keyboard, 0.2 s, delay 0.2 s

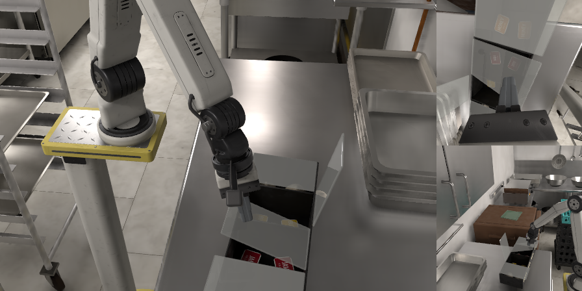R 42 590 526, 21 95 -24, -97 18 -14, 0. Camera 1640, -1 63 77, 100 1 0

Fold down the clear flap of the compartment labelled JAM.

> a2 f15 w1
